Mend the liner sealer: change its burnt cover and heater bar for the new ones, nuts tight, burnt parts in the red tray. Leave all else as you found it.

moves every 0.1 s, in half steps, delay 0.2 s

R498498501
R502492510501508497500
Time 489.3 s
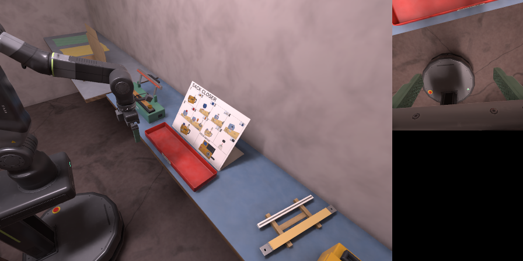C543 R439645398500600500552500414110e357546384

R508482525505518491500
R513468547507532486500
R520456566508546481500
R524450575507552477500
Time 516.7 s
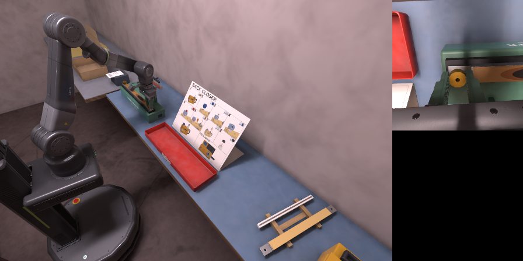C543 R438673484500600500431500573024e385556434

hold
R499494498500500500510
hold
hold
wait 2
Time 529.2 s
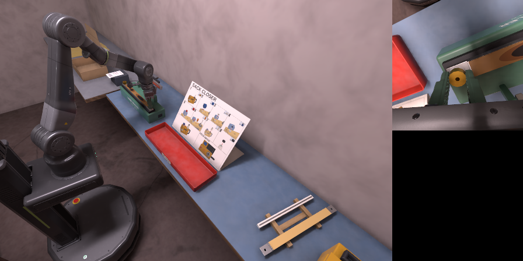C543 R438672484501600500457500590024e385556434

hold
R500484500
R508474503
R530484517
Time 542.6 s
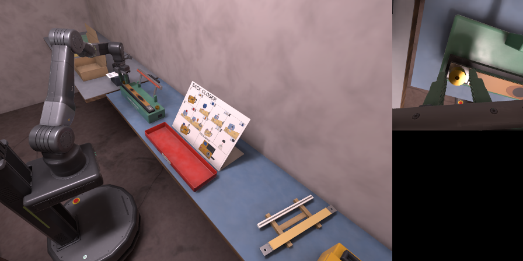C543 R381673553500600500583500444034e361578470

R501498497502610499500
R501498497502610499500
R499498498500610500500
R499498498500612500500
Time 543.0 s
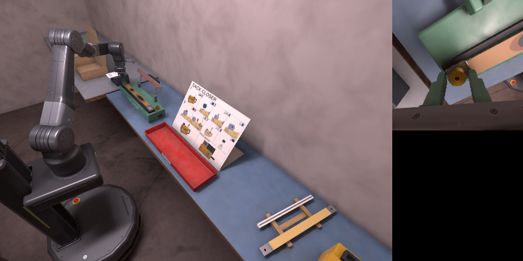C543 R381673553500600500514500401034e361578470

R499498498500612500500
R498498496500610500500
R498500496500610500500
R501500497502602499500
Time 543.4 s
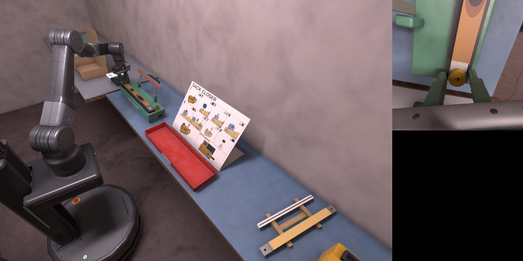C543 R381673553500600500436500423034e361578470

R501498497502564499500
R499496498500524500500
hold
R499498498500500500466
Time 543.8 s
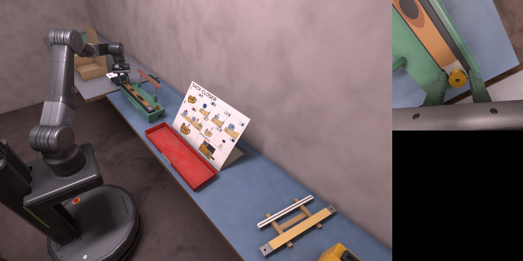C543 R381673553500600500402500481034e360578470

hold
hold
hold
hold
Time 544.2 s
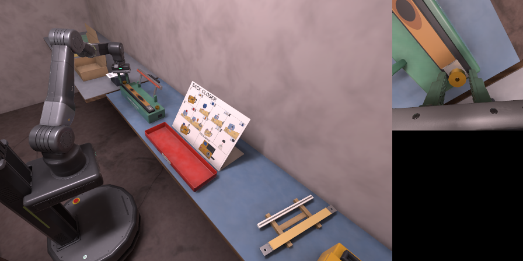C543 R381673553500600500401500483034e360578470

hold
R498498496500492500500
R498498496500452500500
R498498496500412500500
R498498496500392500500
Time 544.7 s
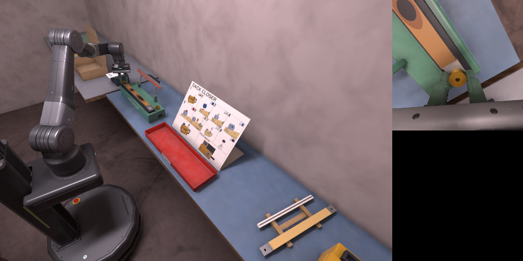C543 R381673553500600500402500481026e360578470

R498498496500388500500
R498498496500388500500
R498498496500388500500
R498496496500388500500
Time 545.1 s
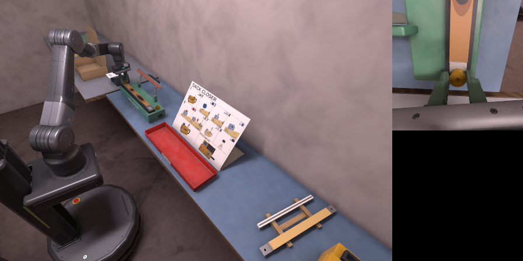C543 R382673553500600500440500420026e361578470

R498496496500388500500
R497496495500388500500
R497496495500388500500
R497496495500388500500
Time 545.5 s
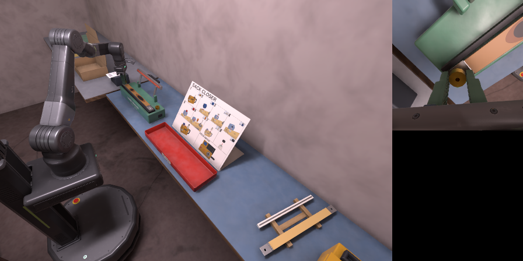C543 R382673554500600500519500402026e361578470

R497496495500388500500
R497496495498388501500
R497496495498388501500
R499496494500388500500
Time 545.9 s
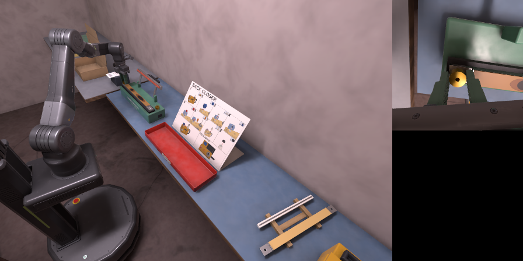C543 R382673554500600500586500448026e361578470

R499496494500388500500
R499496494500388500500
R499496494499388498500
R499494494499388498500
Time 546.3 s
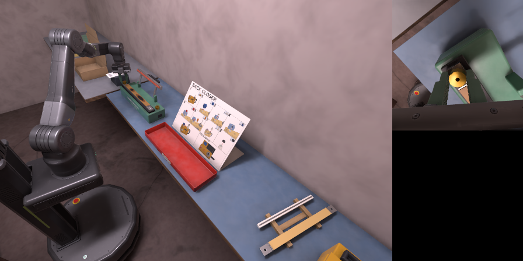C543 R381673554500600500596500529026e361578470

R499494494499388498500
R499494494499388498500
R500494496500388500500
R500494496500388500500
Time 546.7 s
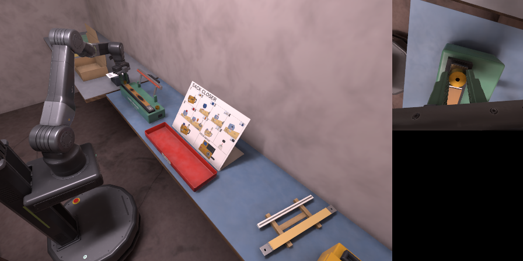C543 R381673554500600500543500590026e360578470

R500494496500388500500
R500494496500388500500
R500494496500390500500
R500494496500390500500
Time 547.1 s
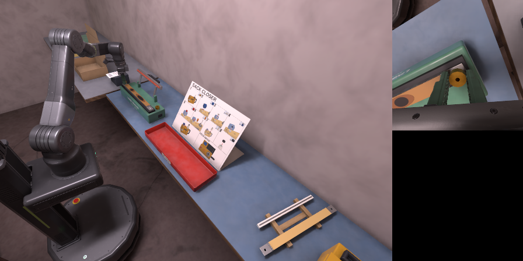C543 R381673553500600500461500592026e360578470

R500494496500396500500
R500494496500434500500
R501494497500476500500
hold
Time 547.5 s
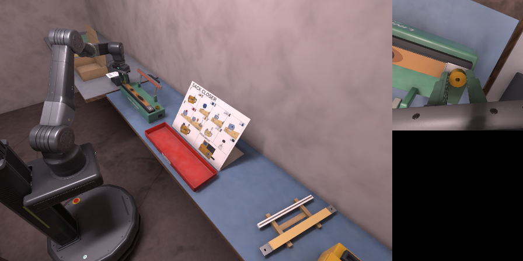C543 R381673553500600500407500536026e360578470

hold
R500494496500500500510
R500494496500500500508
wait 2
R499494498
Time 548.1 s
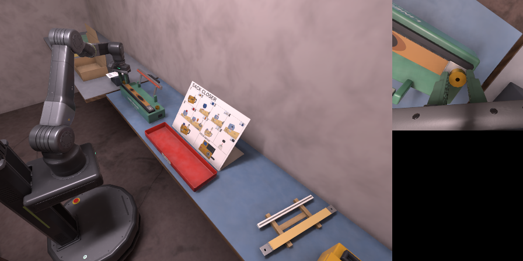C543 R381673553500600500403500526026e360578470

hold
R499500498500508500500
R498498496500546500500
R498498496500586500500
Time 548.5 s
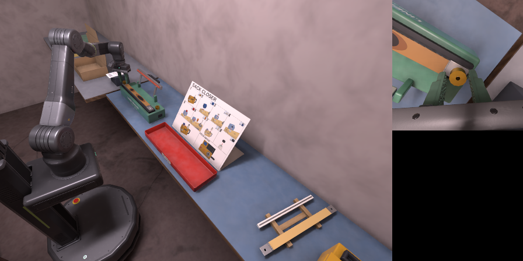C543 R381672553500600500403500526034e361578470

R499498498500606500500
R501498497500610500500
R501498497500612500500
R498498496499612498500
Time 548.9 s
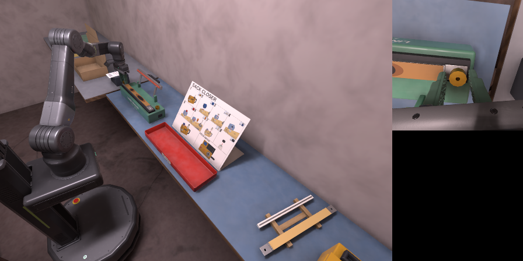C543 R381672553500600500431500572034e361578470

R498500496499610498500
R499500498500610500500
R501498497500610500500
R501498497500610500500
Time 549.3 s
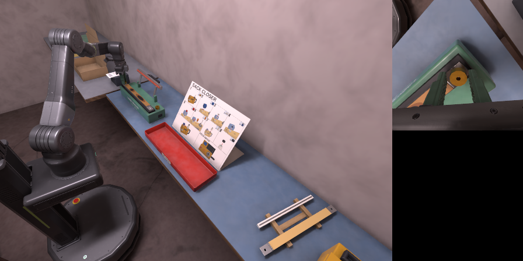C543 R381672553500600499507501600034e360578470

R499498498502610499500
R499498498500612500500
R498498496500612500500
R499498498500610500500
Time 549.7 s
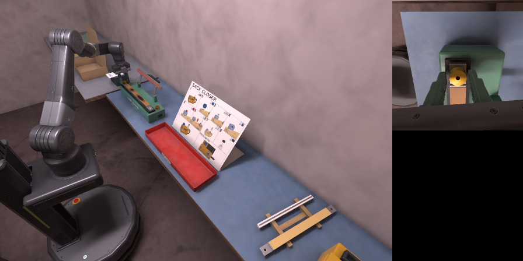C543 R382673553500600500579500562034e361578470

R499498498500610500500
R499498498500610500500
R500498496500610500500
R498498496500610500500
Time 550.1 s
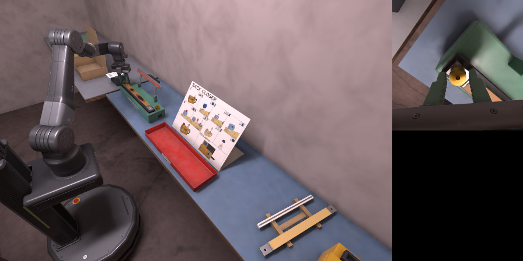C543 R381672553500600500598500483034e361578470

R499498498500612500500
R499498498500612500500
R501498497500610500500
R501498497502610499500
